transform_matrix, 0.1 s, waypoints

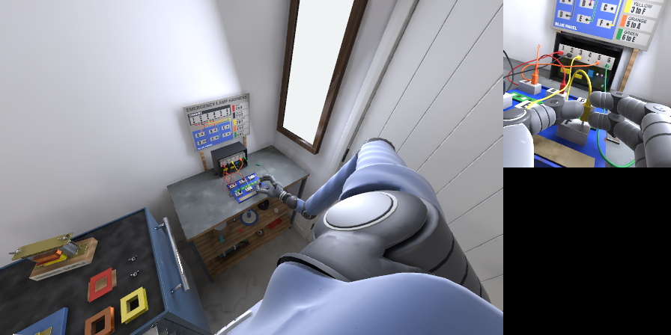R 661 -601 856, 100 7 -3, 8 -98 19, 5, tips 0 -16 158, 15 12 159, -15 12 160. Base. Head -41 41. Camera 117 -65 1643, 56 -49 -66, -66 -75 0
matrix: 0.017 0.076 0.997 0.661 0.189 -0.979 0.071 -0.601 0.982 0.187 -0.031 0.856; gripper: 0.005; thumb: 0.000 -0.016 0.158; index: 0.015 0.012 0.159; middle: -0.015 0.012 0.160
base: 0.000 0.000 0.000
head: -0.718 0.721

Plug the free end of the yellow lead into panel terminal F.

matrix: 0.045 0.076 0.996 0.659 0.178 -0.982 0.067 -0.600 0.983 0.174 -0.058 0.852; gripper: 0.001; thumb: 0.000 -0.014 0.157; index: 0.015 0.011 0.159; middle: -0.015 0.010 0.159
head: -0.705 0.721
